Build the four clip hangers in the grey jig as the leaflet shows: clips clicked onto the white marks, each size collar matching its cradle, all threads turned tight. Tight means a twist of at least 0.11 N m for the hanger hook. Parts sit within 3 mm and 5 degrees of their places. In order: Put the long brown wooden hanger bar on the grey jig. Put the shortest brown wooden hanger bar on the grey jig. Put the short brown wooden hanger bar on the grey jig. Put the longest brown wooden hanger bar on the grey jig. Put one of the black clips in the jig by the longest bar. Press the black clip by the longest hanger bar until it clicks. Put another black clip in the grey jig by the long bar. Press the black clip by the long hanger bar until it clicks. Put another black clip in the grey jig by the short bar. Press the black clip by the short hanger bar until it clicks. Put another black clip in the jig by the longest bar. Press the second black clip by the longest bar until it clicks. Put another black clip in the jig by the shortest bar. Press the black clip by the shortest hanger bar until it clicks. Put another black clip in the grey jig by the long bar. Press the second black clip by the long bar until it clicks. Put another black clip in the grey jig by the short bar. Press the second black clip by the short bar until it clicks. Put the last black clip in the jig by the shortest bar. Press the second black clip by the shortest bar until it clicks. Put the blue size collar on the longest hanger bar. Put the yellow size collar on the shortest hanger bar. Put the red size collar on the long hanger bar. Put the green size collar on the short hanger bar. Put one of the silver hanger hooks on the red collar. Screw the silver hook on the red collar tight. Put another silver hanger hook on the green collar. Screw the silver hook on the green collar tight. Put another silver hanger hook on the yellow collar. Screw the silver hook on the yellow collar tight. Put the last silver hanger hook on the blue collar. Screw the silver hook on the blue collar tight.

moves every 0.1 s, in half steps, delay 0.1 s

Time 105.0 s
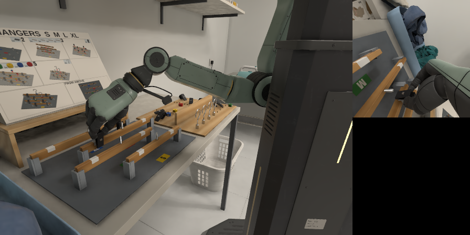C521 R447563382451583527448497414005t520540648i521574650m508554576r487552567e570534404

Rt501506499i501494499
Rt501505499i501495499m500499501r500500501
R497504501499500504500m500499502r500499502
R494510505500500506500
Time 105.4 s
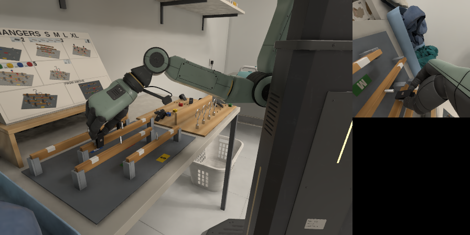C521 R447563382451583527448496415006t520540649i521575650m508554576r487552568e570534404

R494514505500500506500m500500502r500499502
R495512503500500506500
R497514501
R500516500
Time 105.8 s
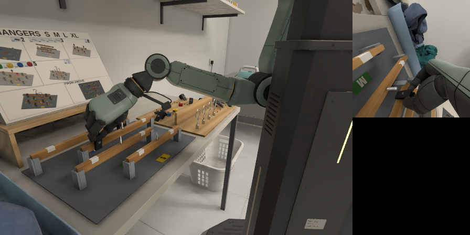C521 R445566382447581527448494415006t520540649i521575650m508553578r487551570e572534404

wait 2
R500500500
hold
Rt500504499i500495499
Rt500501500i500498500
